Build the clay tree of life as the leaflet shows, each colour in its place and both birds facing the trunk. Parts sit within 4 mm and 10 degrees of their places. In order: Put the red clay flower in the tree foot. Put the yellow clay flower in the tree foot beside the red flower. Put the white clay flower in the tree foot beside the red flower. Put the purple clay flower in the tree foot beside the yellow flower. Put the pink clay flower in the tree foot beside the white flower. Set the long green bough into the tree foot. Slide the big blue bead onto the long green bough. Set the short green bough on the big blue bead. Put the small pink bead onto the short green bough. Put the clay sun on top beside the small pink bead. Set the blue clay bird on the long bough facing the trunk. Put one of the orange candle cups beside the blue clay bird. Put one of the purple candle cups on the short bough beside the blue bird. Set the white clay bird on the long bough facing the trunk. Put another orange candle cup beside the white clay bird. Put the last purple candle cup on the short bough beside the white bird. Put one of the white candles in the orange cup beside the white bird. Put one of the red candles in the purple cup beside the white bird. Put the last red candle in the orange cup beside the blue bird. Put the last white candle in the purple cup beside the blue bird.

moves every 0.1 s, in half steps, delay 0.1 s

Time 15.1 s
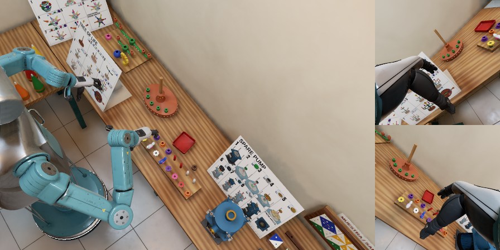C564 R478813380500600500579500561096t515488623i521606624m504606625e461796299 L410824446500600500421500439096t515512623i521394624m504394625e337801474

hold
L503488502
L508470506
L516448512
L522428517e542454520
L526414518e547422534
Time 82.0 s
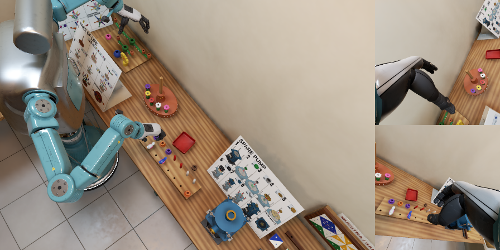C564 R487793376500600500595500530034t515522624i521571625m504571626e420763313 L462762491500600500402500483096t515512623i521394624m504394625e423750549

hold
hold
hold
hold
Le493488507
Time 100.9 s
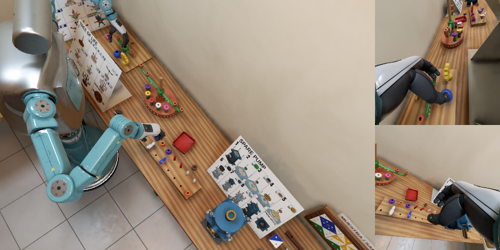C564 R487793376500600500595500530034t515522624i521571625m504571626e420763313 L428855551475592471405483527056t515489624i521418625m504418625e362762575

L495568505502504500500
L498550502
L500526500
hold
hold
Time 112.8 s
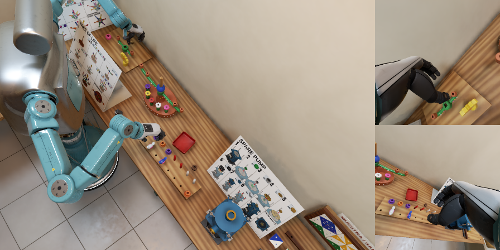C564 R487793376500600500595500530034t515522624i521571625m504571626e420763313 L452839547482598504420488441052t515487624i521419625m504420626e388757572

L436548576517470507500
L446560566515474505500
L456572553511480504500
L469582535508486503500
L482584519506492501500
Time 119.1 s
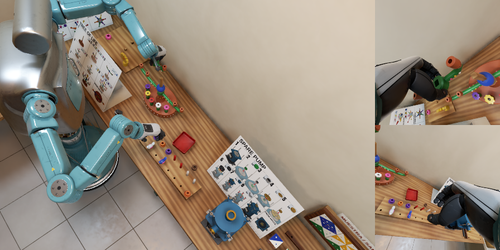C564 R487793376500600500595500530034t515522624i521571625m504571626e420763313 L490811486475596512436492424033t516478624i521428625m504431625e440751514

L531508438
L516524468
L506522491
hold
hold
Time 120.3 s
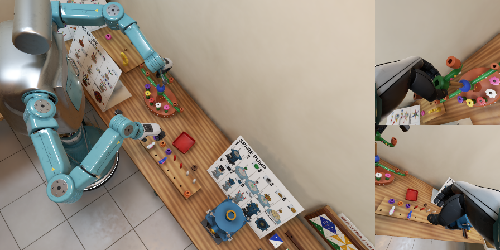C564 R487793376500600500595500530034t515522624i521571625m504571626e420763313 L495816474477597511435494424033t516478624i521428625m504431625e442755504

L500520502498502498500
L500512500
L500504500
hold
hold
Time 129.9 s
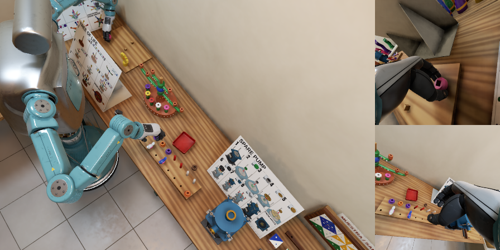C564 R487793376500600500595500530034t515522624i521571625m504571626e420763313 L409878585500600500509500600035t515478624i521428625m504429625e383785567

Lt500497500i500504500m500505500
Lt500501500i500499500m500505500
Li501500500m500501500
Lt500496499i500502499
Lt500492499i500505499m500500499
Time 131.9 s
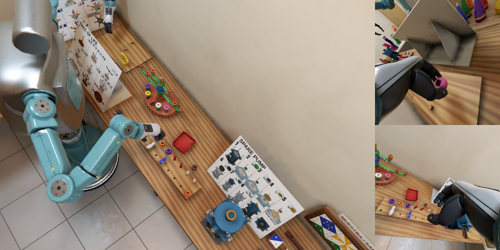C564 R487793376500600500595500530034t515522624i521571625m504571626e420763313 L418850577500600501495499600029t515477624i522431625m504433625e368765575

L562444434498472500500
L563444432498470500500
L563442432500470500500
L563442432498470500500
L565444432498470500500
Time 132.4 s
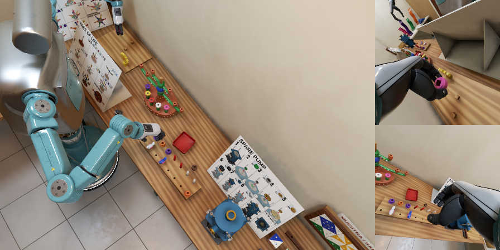C564 R487793376500600500595500530034t515522624i521571625m504571626e420763313 L437833557500600501465499594029t515477624i522431625m504433625e366762575

L563448432498468500500
L564450428500468500500
L562452426500468500500
L562456424498468500500
L563462422498468498500
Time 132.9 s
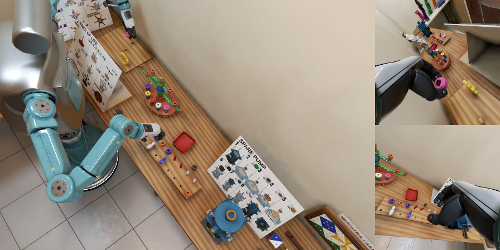C564 R487793376500600500595500530034t515522624i521571625m504571626e420763313 L454821537499600500440499580029t515477624i522431625m504433625e373762575

L561466417500466498500
L560470415500466500500
L560474413498464500500e570496484
L560480413498464500500e575492479
L558484411500464500500
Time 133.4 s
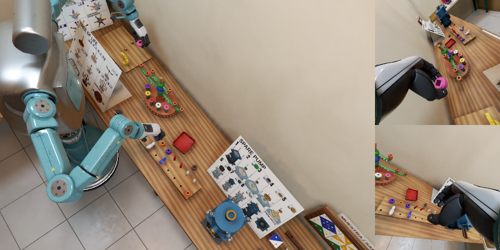C564 R487793376500600500595500530034t515522624i521571625m504571626e420763313 L469814517500600500420499559029t515477624i522431625m504433625e390762571

L557488408500464500500
L557492408500464500500
L557492408500464498500
L555494408500464498500
L555496408500464500500e587496424
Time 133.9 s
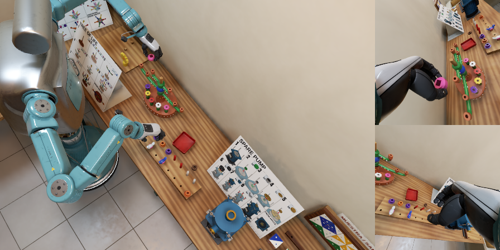C564 R487793376500600500595500530034t515522624i521571625m504571626e420763313 L486812490499600500404499527029t515477624i522431625m504433625e415763556

L554498410500466500500
L549502417500468498500
L532518443500478498500
L515530472500490500500
L505524493
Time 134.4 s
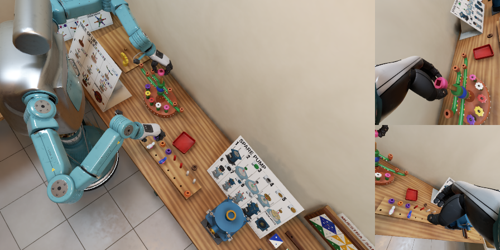C564 R487793376500600500595500530034t515522624i521571625m504571626e420763313 L495815475499600501400499508029t515477624i522431625m504433625e431764538

hold
hold
hold
hold
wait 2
L498506500498496498500
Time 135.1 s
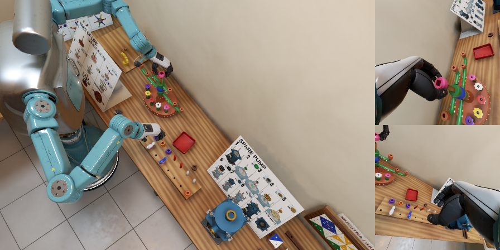C564 R487793376500600500595500530034t515522624i521571625m504571626e420763313 L495816475499600500400499508029t515477624i522431625m504433625e431765538

L498514502497496495500
L498516502497496495500
L500514500
L500510500
L500504500
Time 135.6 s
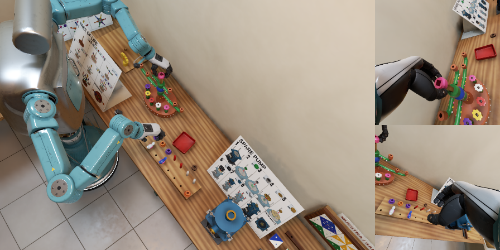C564 R487793376500600500595500530034t515522624i521571625m504571626e420763313 L495819475502600498400502505029t515477624i522431625m504433625e430767539

hold
hold
L500504498
L500508498502502500500
L500510498
L500508500500500500500
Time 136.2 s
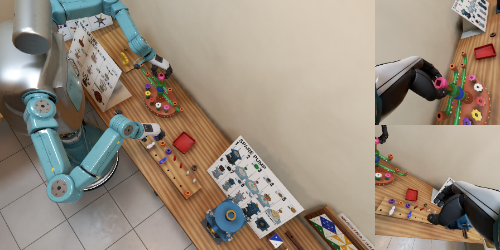C564 R487793376500600500595500530034t515522624i521571625m504571626e420763313 L495820474502600499400502506029t515477624i522431625m504433625e430768538

L500506500
hold
hold
hold
L500516500
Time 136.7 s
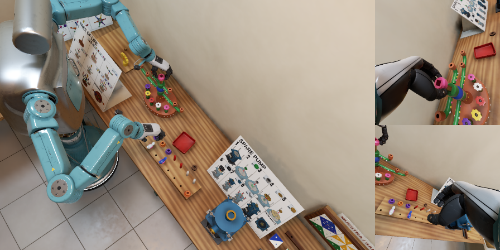C564 R487793376500600500595500530034t515522624i521571625m504571626e420763313 L495821474502600499400502506029t515477624i522431625m504433625e430769538

L500530500
L500538500
L500534500e498512498
L498528500
L500518500t501493499i499505499
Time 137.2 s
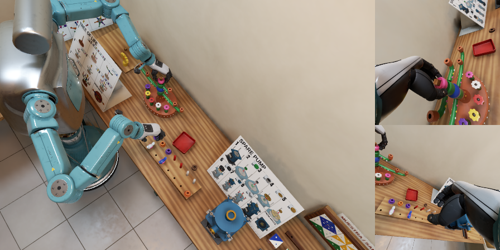C564 R487793376500600500595500530034t515522624i521571625m504571626e420763313 L495830474502600499400502506029t515477624i522431625m504433625e430772538

L500510502t500498500i500502500m500501500
Lt500501500i500499500m500499500
Lt500501500i500499500m500498500
Lt500502500i500498500m500498500
Lt500502500i500497500m500497500
Lt500505500i500494500m500493500
Lt500504500
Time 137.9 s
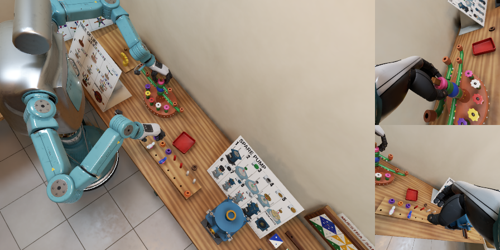C564 R487793376500600500595500530034t515522624i521571625m504571626e420763313 L495831475502600499400502506038t515480624i522427626m504428626e429773538

hold
hold
hold
hold
L500478498
L500454500t500496500i499504500m500503500
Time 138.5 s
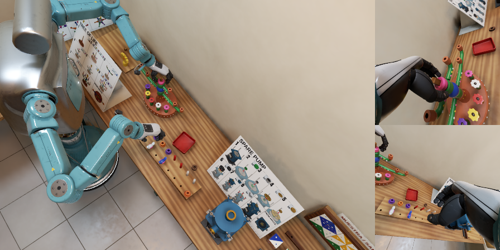C564 R487793376500600500595500530034t515522624i521571625m504571626e420763313 L495828474502600499400502506044t515483624i522424626m504424626e429772538

L494430511500496502500t500494500i499506500m500506500
L485422526502492502500i500506500
L473444552503486505500t500495500i500505500m500505500e481462537
L460478578503478509500t500498500m500501500e467476551
L453502593502472511500t500494499i500505499m500503499e458488555
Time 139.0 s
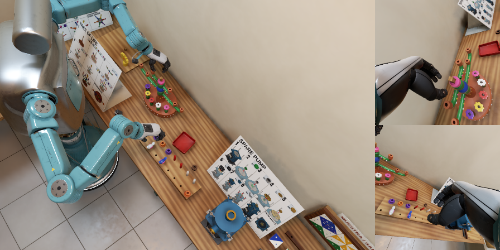C564 R487793376500600500595500530034t515522624i521571625m504571626e420763313 L489815485499600500400499495030t515476624i521431626m504431626e425764546

L451510595502472511500t499500500i500501500m500501500
L449516591505472509500t500499500
L444522586505472509500i500498500
L439528581502472511500
L435532578500472510500
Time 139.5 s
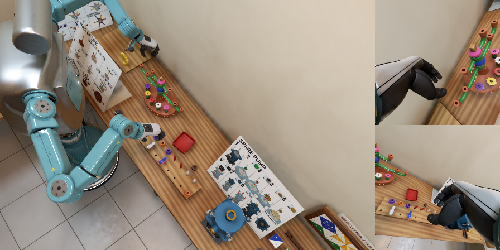C564 R487793376500600500595500530034t515522624i521571625m504571626e420763313 L472820511489599500406490467028t515474624i521432625m504432626e411765560

L433540571500474510500
L430544565502476511500e441502536
L426550560502476511500
L427550556501476508500
L425552554499476508500
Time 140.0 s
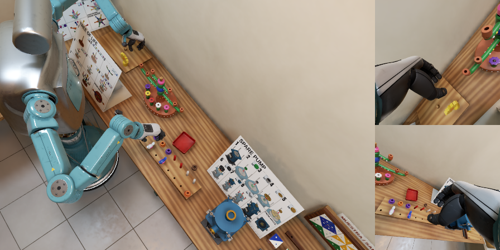C564 R487793376500600500595500530034t515522624i521571625m504571626e420763313 L455832526482598498416484448028t515474624i521432625m504432626e394767569

L428556552499476508500
L439566544501480508500
L456572533501486506500
L474562520
L490546510500496500500
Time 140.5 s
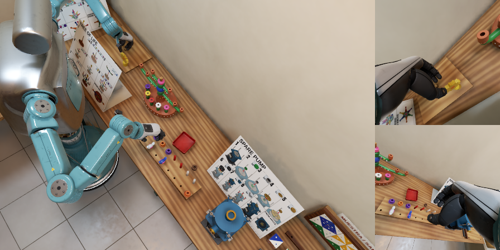C564 R487793376500600500595500530034t515522624i521571625m504571626e420763313 L440848536477597494426479436028t515474624i521432625m504432626e383771572

L498526502
hold
hold
hold
L500500500
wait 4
L500510500
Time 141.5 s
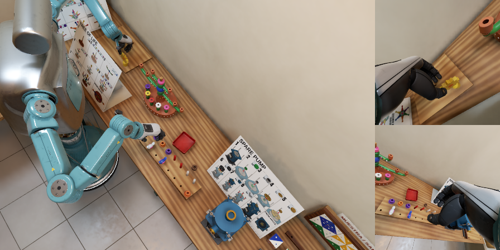C564 R487793376500600500595500530034t515522624i521571625m504571626e420763313 L440852536478597494426479435028t515474624i521432625m504432626e384772571

L500522500502502498500
L500534498
L500538498502500498500e516512493
L500534500502500498500
L502524500
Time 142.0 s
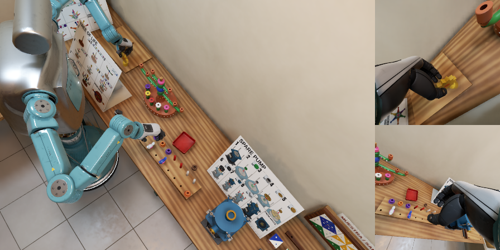C564 R487793376500600500595500530034t515522624i521571625m504571626e420763313 L440860536479598496426481436028t515474624i521432625m504432626e386775570

L500514500
hold
hold
Lt500498500i500502500m500503500
Lt500495500i500504500m500506500
Li500504500
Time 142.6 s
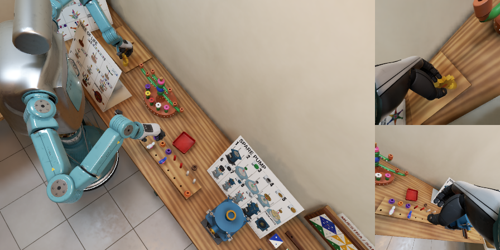C564 R487793376500600500595500530034t515522624i521571625m504571626e420763313 L440862536479598496426482436024t515473624i521433625m504434626e387776570

Lt500496500i500504500m500506500
Lt500496500i500504500m500506500
Li500504500m500506500
Lt500496500i500504500m500506499
Lt500496500i500505500m500501499
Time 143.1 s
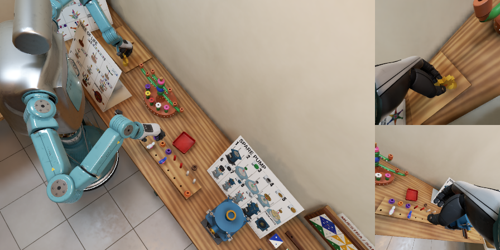C564 R487793376500600500595500530034t515522624i521571625m504571626e420763313 L440862536479598496426482436011t515467624i521439625m504442626e387776570

Lt500501500i500505500
Li500505500
Lt500495499i500502499m500503499
Lt501488497i500503498m500504499
Lt501484495i500505497m500505498
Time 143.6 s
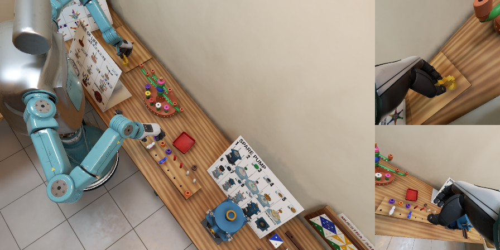C564 R487793376500600500595500530034t515522624i521571625m504571626e420763313 L440861536479598496426482436009t515467625i521442625m504443625e387776570

Li499507497
Li499508497m501506498
hold
Lt500488496
hold
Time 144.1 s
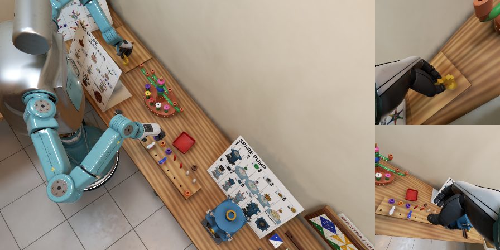C564 R487793376500600500595500530034t515522624i521571625m504571626e420763313 L440862536479598496426482436007t516465624i521442625m504443625e387776570

hold
L500478500
L500452500
L500422498
L503400496
L509392494
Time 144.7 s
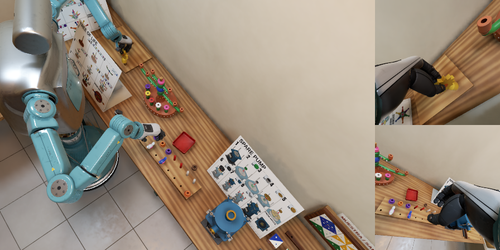C564 R487793376500600500595500530034t515522624i521571625m504571626e420763313 L440846536479598496426482436007t516465624i521442625m504443626e383770572

L521394487
L537402476e536470494
L551412464e560476484
L565426455e578478475
L575440446e590484463
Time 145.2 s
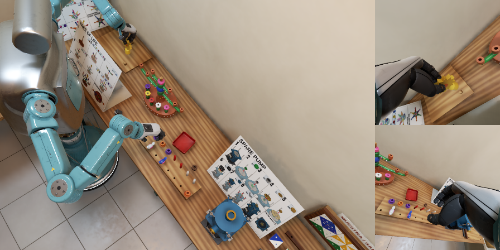C564 R487793376500600500595500530034t515522624i521571625m504571626e420763313 L451822529479598496426482436007t516465624i521442625m504443626e394763569

L579448441
L578452439
L575454434
L573452430
L568452427
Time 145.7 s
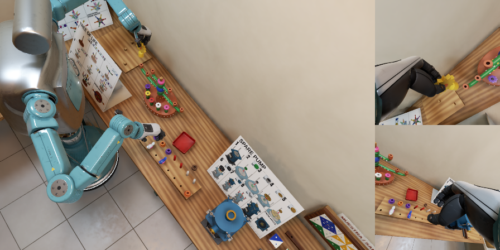C564 R487793376500600500595500530034t515522624i521571625m504571626e420763313 L474807510478598496426481436007t516465624i521442625m504443626e417760555

L562452424t500489497m500507497e565472428
L557454419e561460421
L551454416e553450416
L550452413e546458413
L546456413e541470408
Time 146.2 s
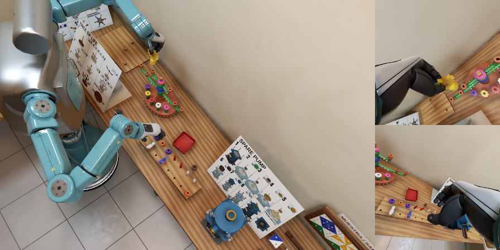C564 R487793376500600500595500530034t515522624i521571625m504571626e420763313 L487796490478598496426481436007t516465624i521442625m504444625e433749533

L543480416e534484409
L538506425
L524528454
L511538482
L502526498
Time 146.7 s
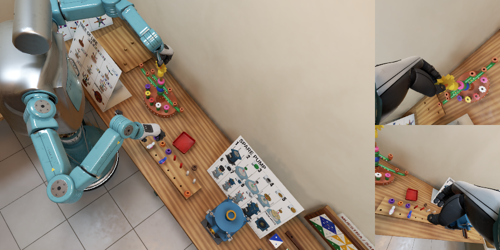C564 R487793376500600500595500530034t515522624i521571625m504571626e420763313 L495799475478598496426481436007t516465624i521442625m504444625e439750516

hold
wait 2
L500500500
hold
hold
L500502500502504498500
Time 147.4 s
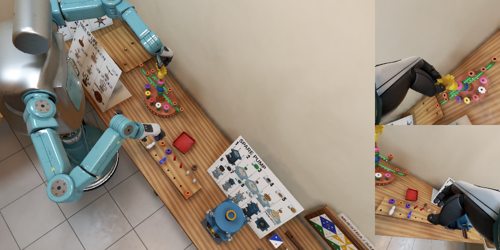C564 R487793376500600500595500530034t515522624i521571625m504571626e420763313 L495799475479598496426481436007t516465624i521442625m504444625e439751517

L500504500502506498500
L502504500502506498500
L502504498504508499500
L500504498504508499500
L498504498502508498500
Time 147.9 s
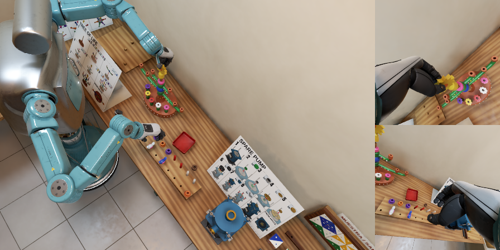C564 R487793376500600500595500530034t515522624i521571625m504571626e420763313 L496800474480598501421485440007t516465624i521442625m504444625e439751517

L500504500503506496500
L502502500505506497500
L500502500
Lt499488496i500507498m501507496
hold
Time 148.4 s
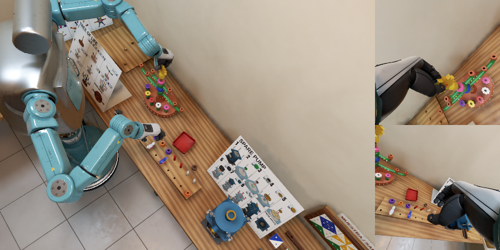C564 R487793376500600500595500530034t515522624i521571625m504571626e420763313 L496801475482598504419487443007t516465624i521442625m504444625e439751517

L500498500
hold
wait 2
L500498498
hold
hold
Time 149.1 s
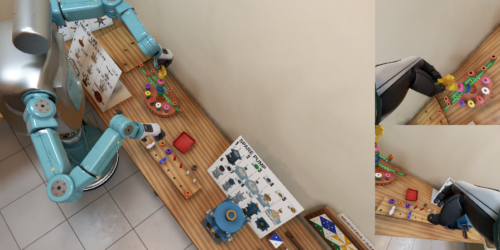C564 R487793376500600500595500530034t515522624i521571625m504571626e420763313 L496801474482598504419487443007t516465624i521442625m505444625e439751517

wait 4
L500504502498498500500
L497508504
L498510502498498498500
L500508502
L500508500
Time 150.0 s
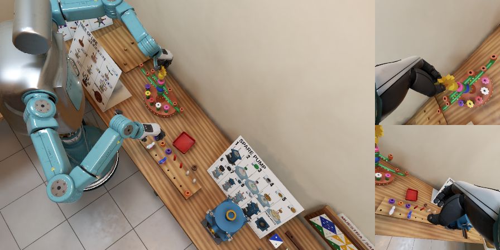C564 R487793376500600500595500530034t515522624i521571625m504571626e420763313 L495803475483599502419487442007t516465624i521442625m505444625e439752518

L500508500
L500508500
L500508500
hold
L500502500
